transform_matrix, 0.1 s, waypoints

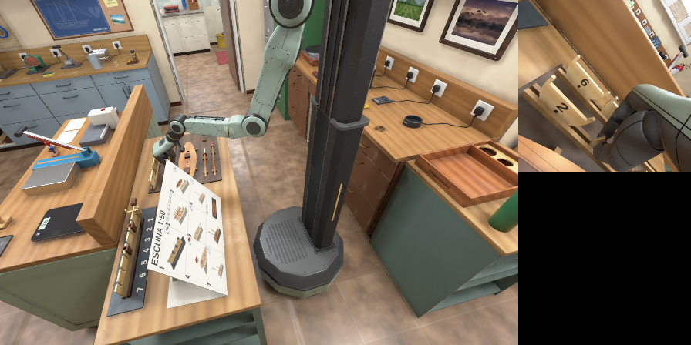R 621 -267 54, -2 -26 -97, 100 -7 0, 0, tips 20 45 148, 22 65 150, 8 53 89, -13 49 79. Base. Camera 373 736 796, -15 -72 -68, -96 27 -7
matrix: 0.069 0.997 -0.019 0.621 0.963 -0.072 -0.261 -0.267 -0.261 0.000 -0.965 0.054; gripper: 0.000; thumb: 0.020 0.045 0.148; index: 0.022 0.065 0.150; middle: 0.008 0.053 0.089; ring: -0.013 0.049 0.079
base: 0.000 0.000 0.000

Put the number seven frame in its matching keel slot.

matrix: 0.069 0.997 -0.019 0.621 0.963 -0.072 -0.260 -0.267 -0.261 0.000 -0.965 0.054; thumb: 0.021 0.060 0.143; index: 0.025 0.051 0.145; middle: 0.008 0.053 0.083; ring: -0.013 0.049 0.075
base: 0.000 0.000 -0.001
